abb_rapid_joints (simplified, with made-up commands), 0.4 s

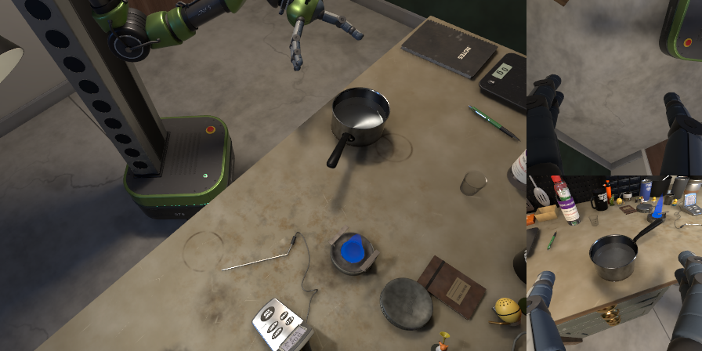R joints -7 4 107 -33 -46 139, 638 -312 1048, 46 -79 -41, -86 -50 0, 126, tips 0 -85 139, 12 84 141, -12 84 141. L joints 0 39 36 0 -115 0, 600 221 811, 0 0 -100, -100 0 0, 126, tips 0 75 145, 12 -74 147, -12 -74 147. Torso joints 682. Camera 542 -1003 1602, -8 54 -84, 100 1 -8
T_ROB_R: MoveAbsJ [-7.3,3.7,107.5,-33.2,-46.0,138.6], v10, fine, tool0;
T_ROB_R: g_MoveTo 126.1;
T_ROB_R: Set_thumb [0.0,-85.1,139.1];
T_ROB_R: Set_index [11.5,84.0,140.6];
T_ROB_R: Set_middle [-11.5,84.0,140.6];
T_ROB_L: MoveAbsJ [0.0,39.2,36.3,0.0,-115.5,0.0], v10, fine, tool0;
T_ROB_L: g_MoveTo 126.1;
T_ROB_L: Set_thumb [0.0,75.2,145.4];
T_ROB_L: Set_index [11.5,-74.1,146.5];
T_ROB_L: Set_middle [-11.5,-74.1,146.5];
Set_torso [682.4];

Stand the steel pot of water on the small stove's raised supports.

T_ROB_R: MoveAbsJ [-7.2,4.7,110.2,-31.5,-49.2,135.9], v30, fine, tool0;
T_ROB_R: Set_thumb [0.0,-85.3,138.9];
T_ROB_R: Set_index [11.5,84.1,140.5];
T_ROB_R: Set_middle [-11.5,84.1,140.5];
T_ROB_L: MoveAbsJ [0.0,39.1,36.4,0.0,-115.5,0.0], v60, fine, tool0;
Set_torso [658.7];
